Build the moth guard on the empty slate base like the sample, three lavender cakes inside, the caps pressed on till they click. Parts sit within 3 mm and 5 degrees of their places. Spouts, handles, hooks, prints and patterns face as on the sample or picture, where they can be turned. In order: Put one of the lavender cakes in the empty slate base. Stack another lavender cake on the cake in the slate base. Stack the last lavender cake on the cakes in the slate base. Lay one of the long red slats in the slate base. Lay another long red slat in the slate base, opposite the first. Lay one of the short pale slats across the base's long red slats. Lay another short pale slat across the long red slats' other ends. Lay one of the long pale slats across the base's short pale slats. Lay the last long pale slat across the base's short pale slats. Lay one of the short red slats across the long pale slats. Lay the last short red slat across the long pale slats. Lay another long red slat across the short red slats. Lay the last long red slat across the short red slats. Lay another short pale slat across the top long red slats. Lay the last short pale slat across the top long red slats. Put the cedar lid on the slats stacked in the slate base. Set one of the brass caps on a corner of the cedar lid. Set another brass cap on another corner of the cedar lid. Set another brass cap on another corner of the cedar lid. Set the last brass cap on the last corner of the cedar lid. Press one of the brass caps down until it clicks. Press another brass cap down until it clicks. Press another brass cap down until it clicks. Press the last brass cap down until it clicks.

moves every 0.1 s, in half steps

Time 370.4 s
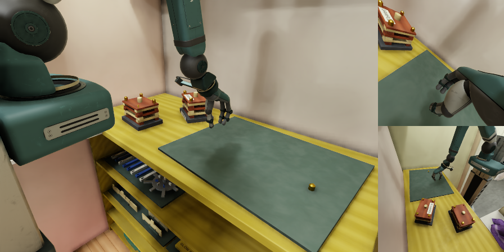C525 R526577423499600500582500558034t515522624i524571626m507571625e483441388

R581518418499526497500
R582518416498526499500
R582518416498524499500
R581518418498524499500
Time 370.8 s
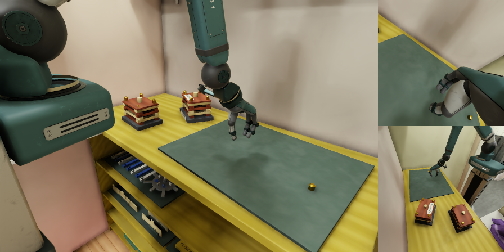C525 R541581409500600500590500543034t515522624i524571626m507571625e493445380

R580518417500524500500
R580518417501522498500
R580518417499520497500
R580518417498520499500
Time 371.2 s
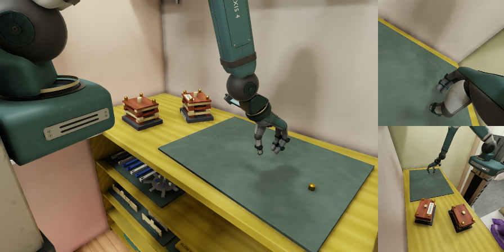C525 R560585391500600500597500526034t515522624i524571626m507571625e501451371

R580518417500520500500
R576518420500518500500
R566514431499514497500
R555512442499512497500
